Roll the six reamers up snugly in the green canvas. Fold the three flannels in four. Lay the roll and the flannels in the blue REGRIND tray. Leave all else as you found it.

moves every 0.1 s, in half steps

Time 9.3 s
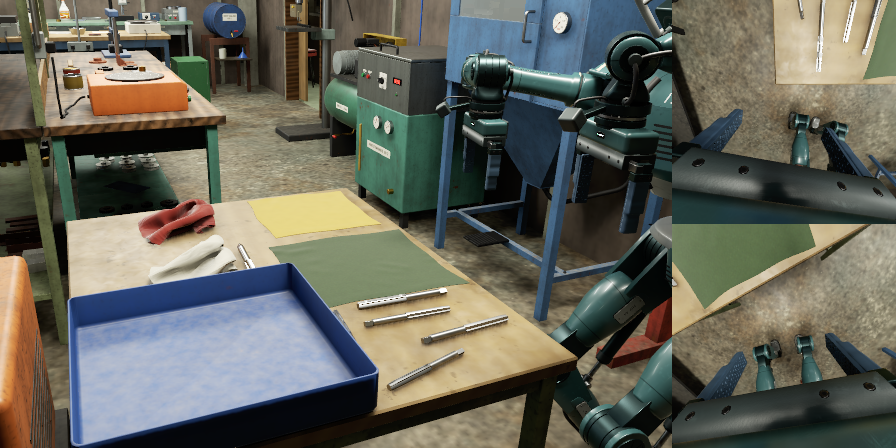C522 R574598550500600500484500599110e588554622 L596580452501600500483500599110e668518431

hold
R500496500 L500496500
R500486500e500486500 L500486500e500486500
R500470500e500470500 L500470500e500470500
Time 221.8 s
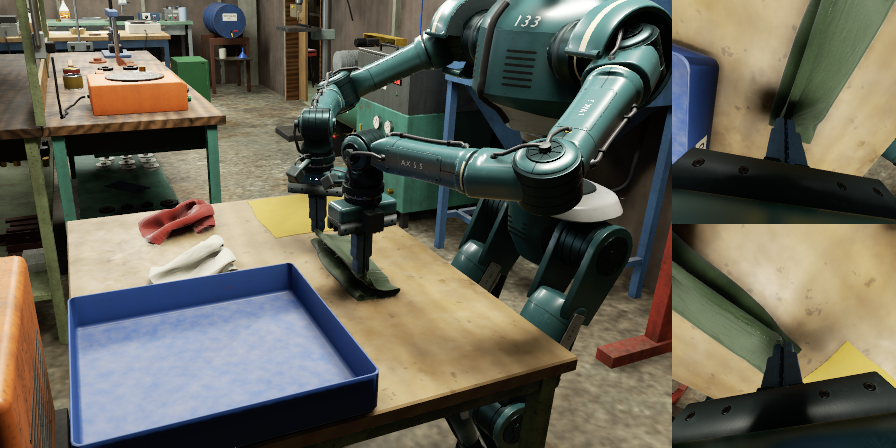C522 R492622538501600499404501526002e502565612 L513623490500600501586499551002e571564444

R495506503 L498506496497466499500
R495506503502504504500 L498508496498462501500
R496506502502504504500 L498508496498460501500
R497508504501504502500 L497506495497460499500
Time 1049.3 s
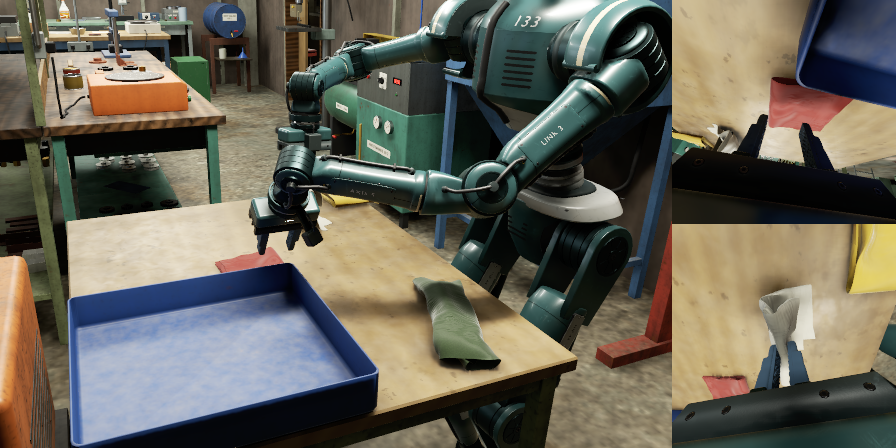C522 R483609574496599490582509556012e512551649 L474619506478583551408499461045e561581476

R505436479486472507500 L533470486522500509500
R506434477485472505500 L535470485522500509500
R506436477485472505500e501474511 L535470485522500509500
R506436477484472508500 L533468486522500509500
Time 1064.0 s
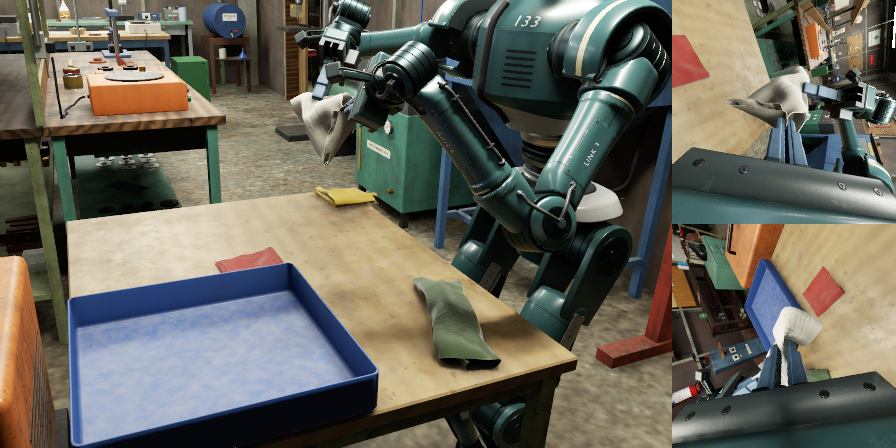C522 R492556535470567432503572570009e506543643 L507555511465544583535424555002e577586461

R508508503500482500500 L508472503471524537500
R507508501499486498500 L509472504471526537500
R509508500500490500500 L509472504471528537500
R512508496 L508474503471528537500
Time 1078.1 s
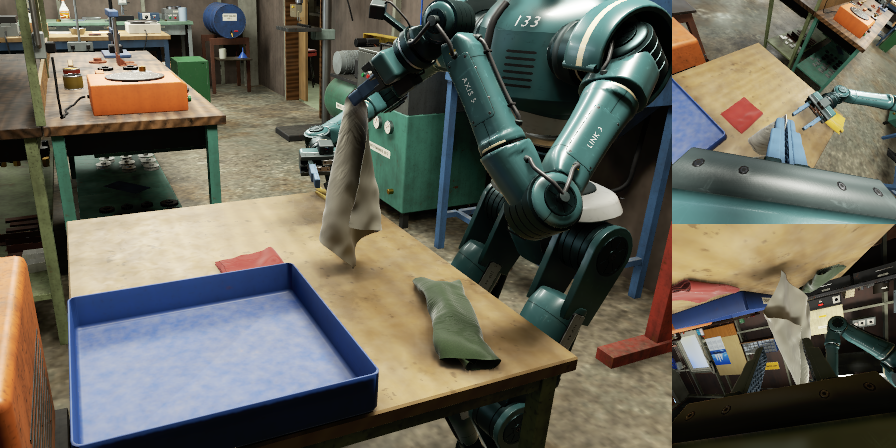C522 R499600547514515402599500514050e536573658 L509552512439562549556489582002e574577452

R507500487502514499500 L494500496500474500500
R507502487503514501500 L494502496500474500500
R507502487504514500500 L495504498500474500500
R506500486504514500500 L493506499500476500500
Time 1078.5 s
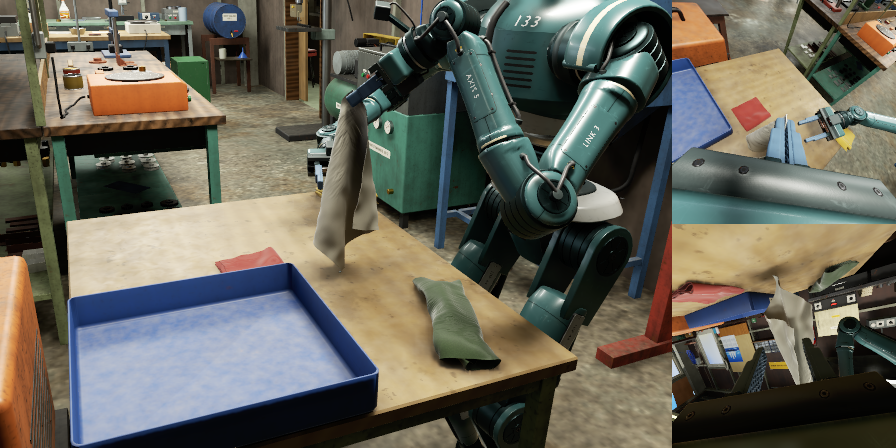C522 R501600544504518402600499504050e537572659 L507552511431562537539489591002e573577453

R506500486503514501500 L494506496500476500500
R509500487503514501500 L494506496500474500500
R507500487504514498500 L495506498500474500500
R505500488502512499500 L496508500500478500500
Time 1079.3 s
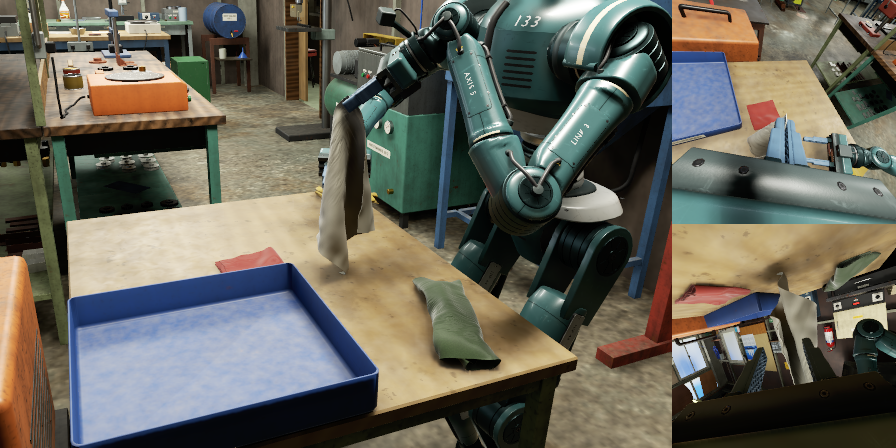C522 R503600540489521403599500489050e537570660 L505554510423562517513489599002e569577457

R501500497 L500502500500498500500
hold
hold
hold
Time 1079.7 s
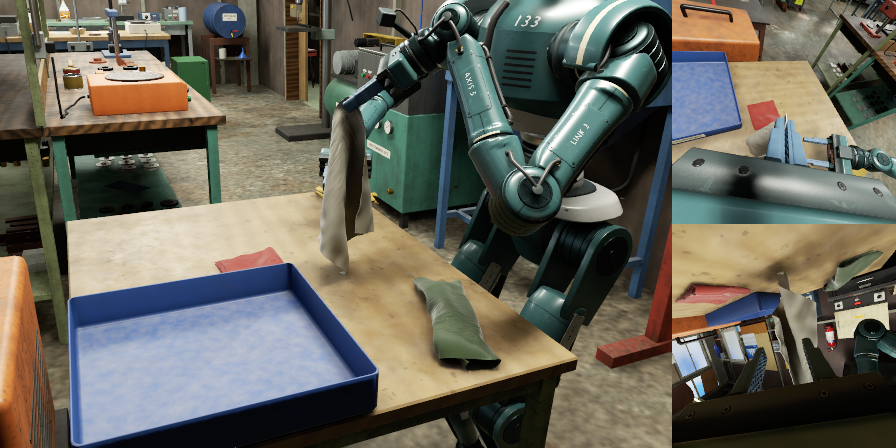C522 R503600540488521403599500488050e537571660 L505555510423562516512489599002e569577458

hold
hold
hold
hold
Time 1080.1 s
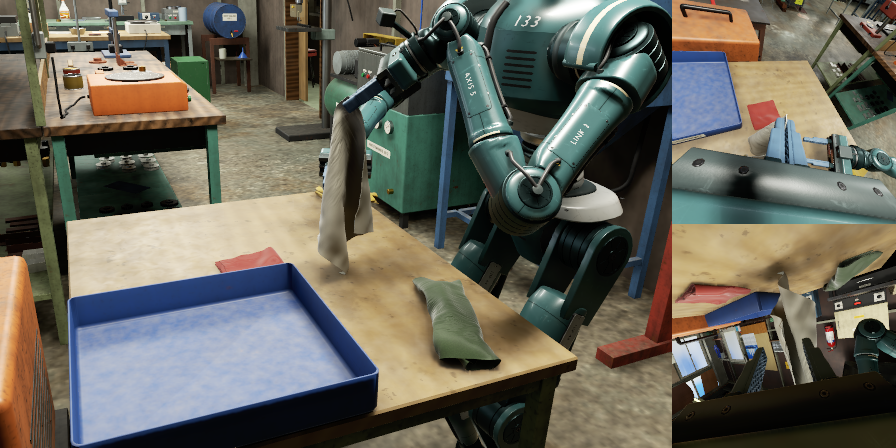C522 R503600540488521403599500488050e537571660 L505555510423562516512489599002e569577458

hold
hold
hold
hold
hold
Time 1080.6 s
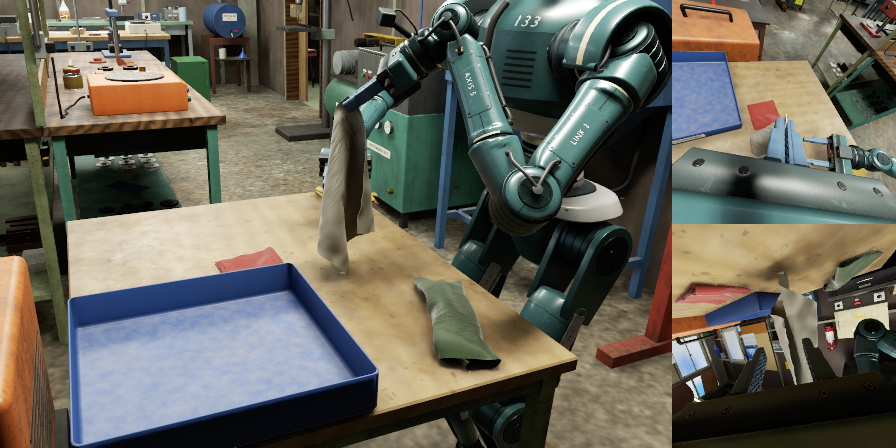C522 R503600540488520403599500488050e537571660 L505555510423562516512489599002e569577458

hold
R500502496
R500506487
R500510478
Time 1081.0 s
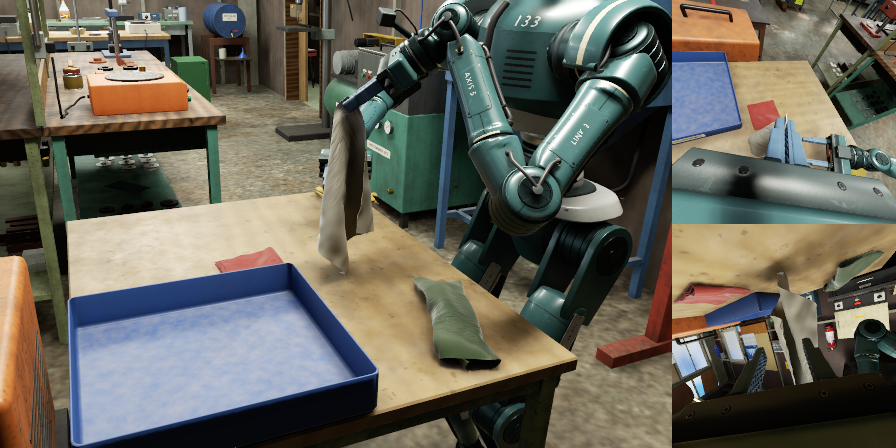C522 R503600538488520403599500488050e536571659 L506555510423562516512489599002e569577458

R502512472
R502514468
R500516464502500499500
R501514462
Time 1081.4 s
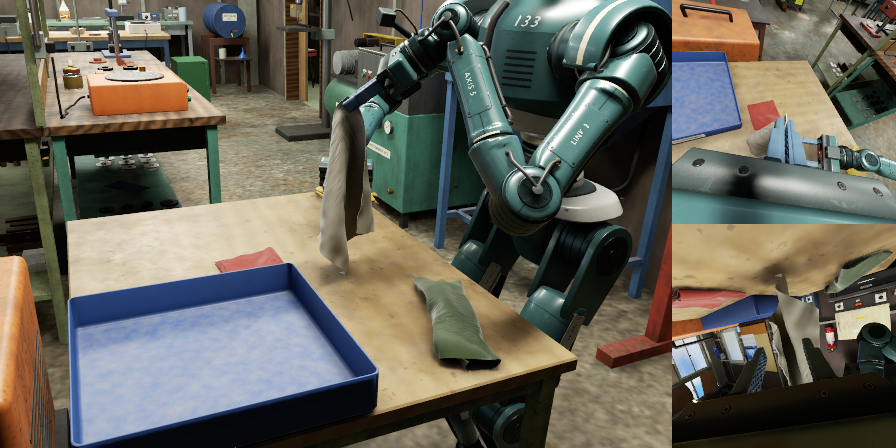C522 R503603532489521403599500488050e532574654 L506555510423562516512489599002e569577458

R499512462
R498510465
R495508469
R496506475
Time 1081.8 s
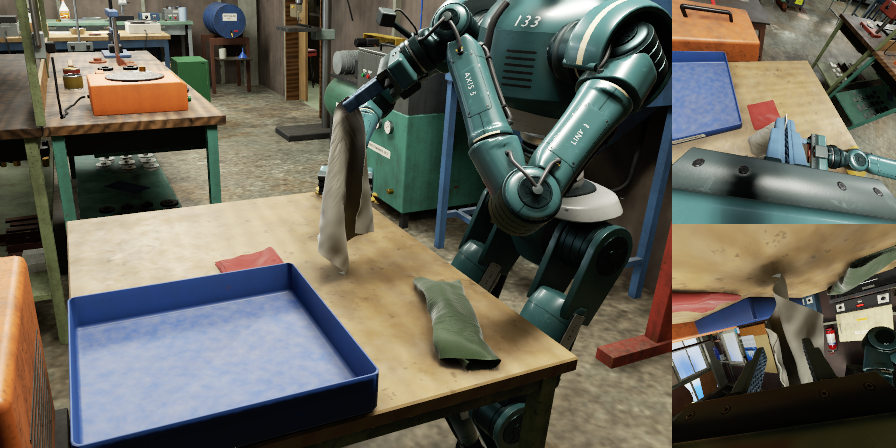C522 R503605524488521403599500488050e527576648 L505555510423562516512489599002e569577458

R498504483
R498502492
hold
R500500500
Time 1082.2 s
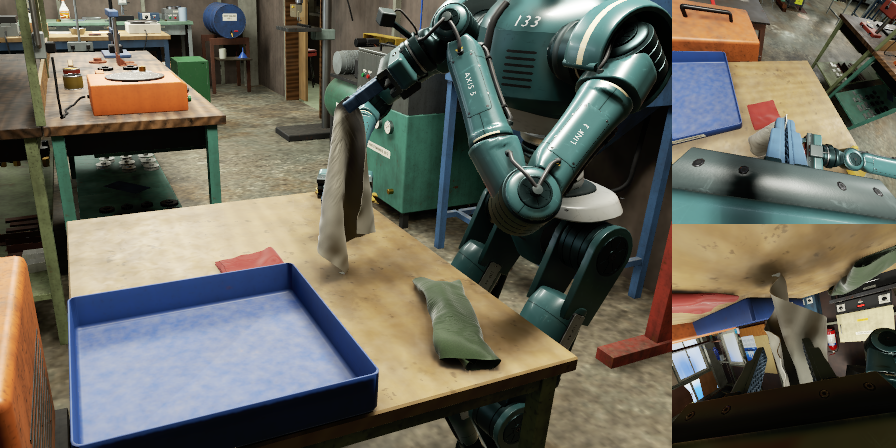C522 R502606522488521403599500488050e525577646 L505555510423562516512489599002e569577458

hold
hold
hold
hold
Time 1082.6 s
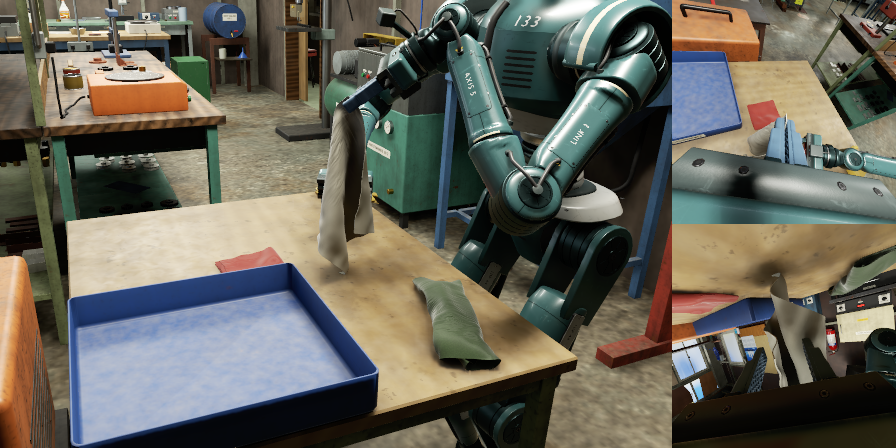C522 R502606522488521403599500488050e525576646 L505555510423562516512489599002e569577458

hold
hold
hold
R500500500500500500495
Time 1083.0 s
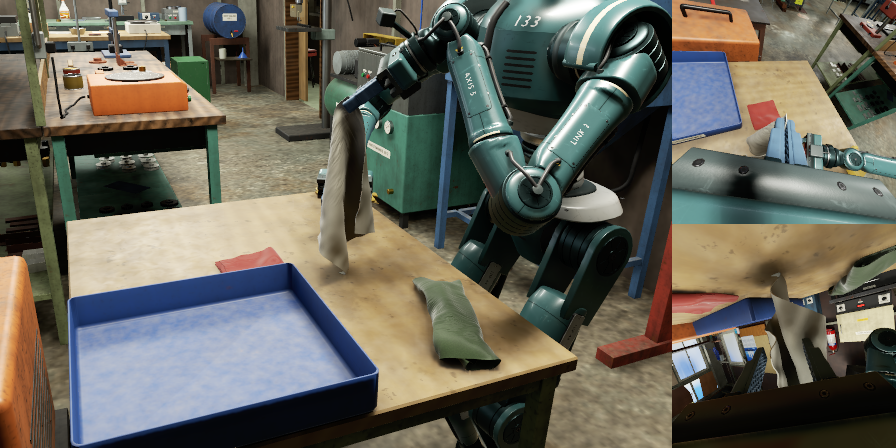C522 R502606522488521403599500488050e525576646 L505555510423562516512489599002e569577458

hold
R500500500500500500495
R500500500500500500495
R500500500500500500495
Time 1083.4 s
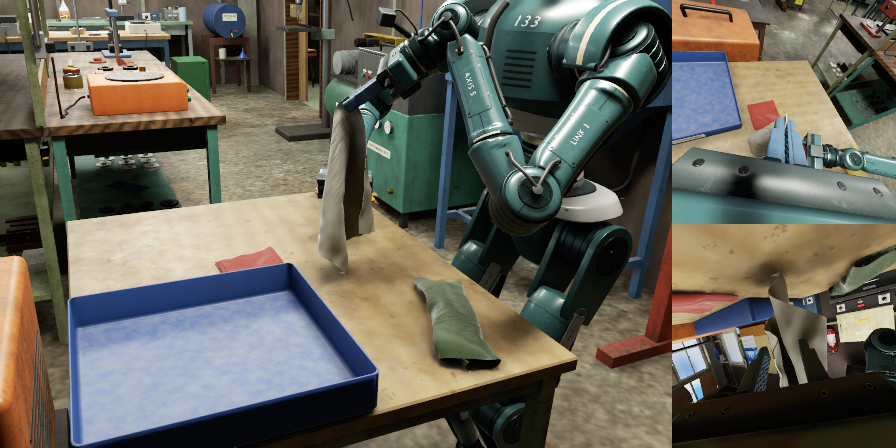C522 R502606522488521403599500488037e525576646 L505555510423562516512489599002e569577458

R500500500500500500495
R500500500500500500495
R500500500500500500495
R500500500500500500495
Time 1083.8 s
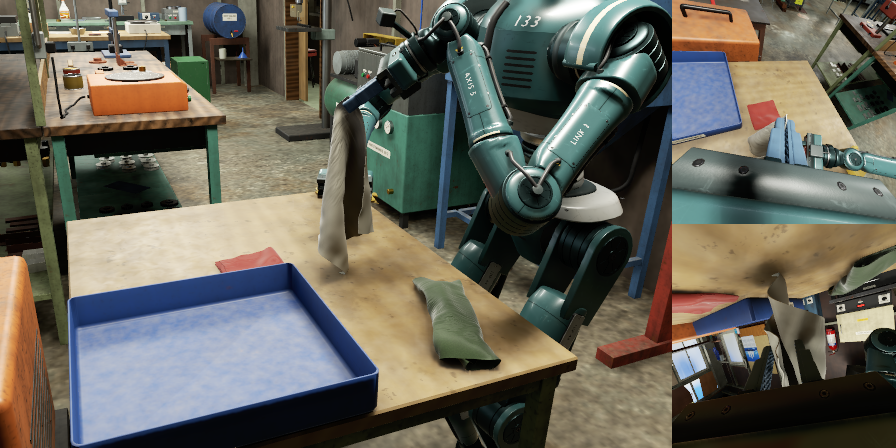C522 R502606522488521403599500488027e525576646 L505555510423562516512489599002e569577458

R500500500500500500495
R500500500500500500495
R500500500500500500495
R500500500500500500495
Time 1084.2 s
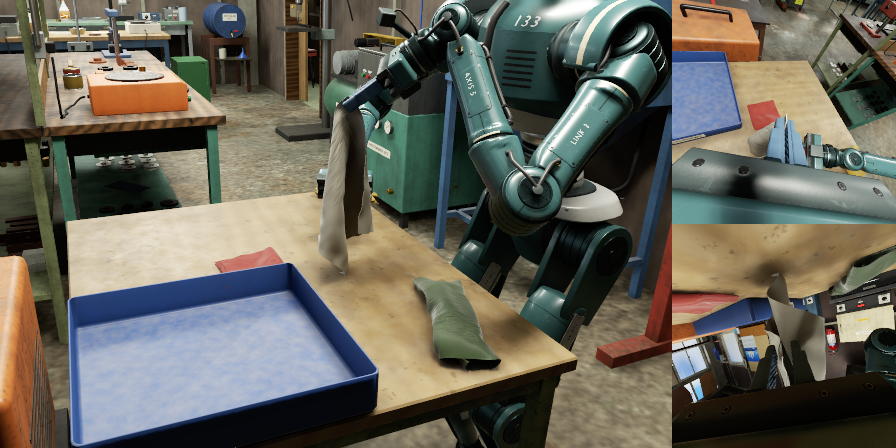C522 R502606522488521403599500488017e525576646 L505555510423562516512489599002e569577458

R500500500500500500495
R500500500500500500495
R500500500500500500495
R500500500500500500497
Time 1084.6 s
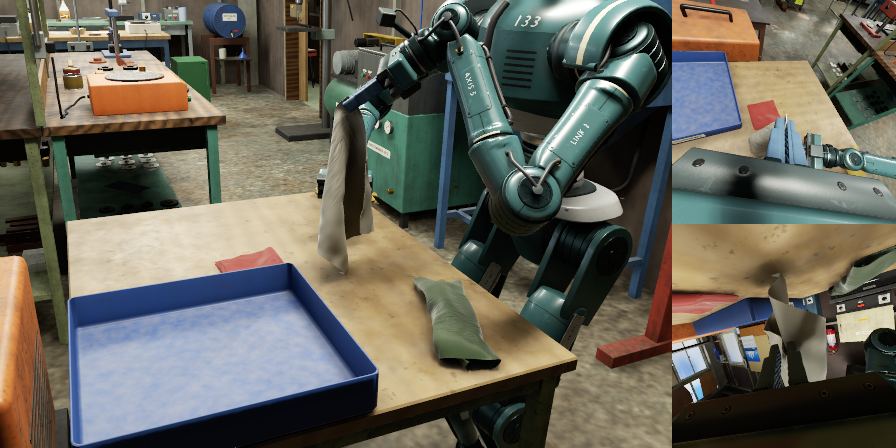C522 R502606522488521403599500488010e525576646 L505555510423562516512489599002e569577458

R500500500500500500497
hold
R500500500500500500497
hold
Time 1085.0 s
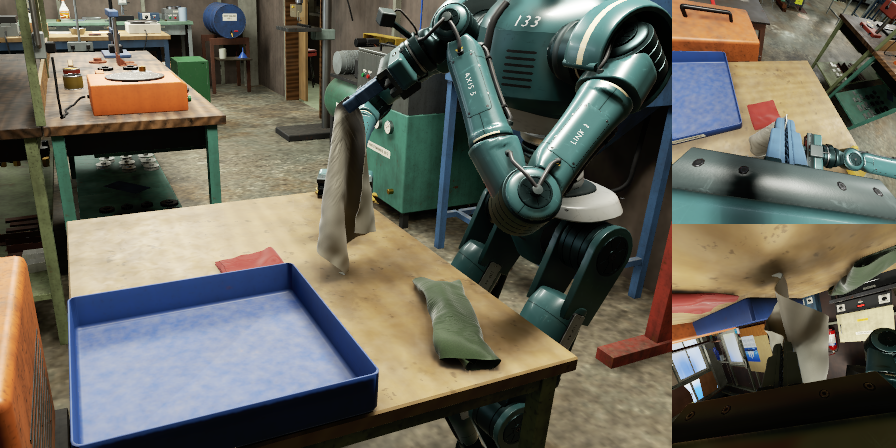C522 R502606522488521403599500488002e525576646 L505555510423562516512489599002e569577458

hold
R497500499
hold
R495500498500500500504
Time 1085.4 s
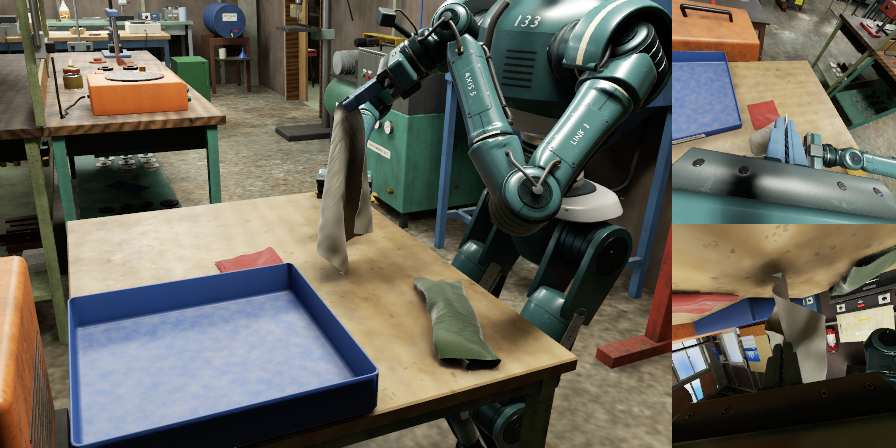C522 R502606521488521403599500488002e525576645 L505555510423562516512489599002e569577458

R495502498
R495502498
R495502498
R496500497
